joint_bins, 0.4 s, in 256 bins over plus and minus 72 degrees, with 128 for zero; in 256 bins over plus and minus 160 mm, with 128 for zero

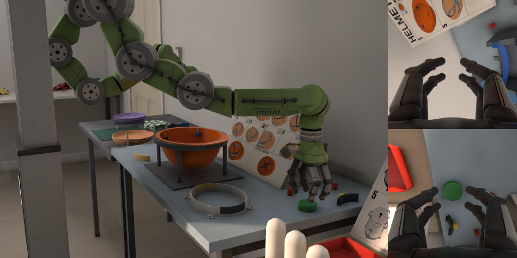R joints 29 24 27 40 145 110 27, 544 -456 871, 1 0 -100, 3 100 0, 52, tips 18 -34 147, 18 34 147, -18 34 147, -18 -33 147. L joints 0 -36 60 95 157 82 131, 563 196 1069, 77 0 -64, -58 44 -69, 28, tips 18 22 147, 18 -22 146, -18 -22 146, -18 22 146. Torso joints 803. Base. Camera -187 -1293 1293, 41 89 -22, 91 -42 -2

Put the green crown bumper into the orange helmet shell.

128 131 126 126 129 126 126 106 128 128 128 128 128 128 128 128 128 128 128 128 128 128 128 128 128 128 128 57 128 128 128 128 128 128 128 128 128 128 128 128 128 128 128 128
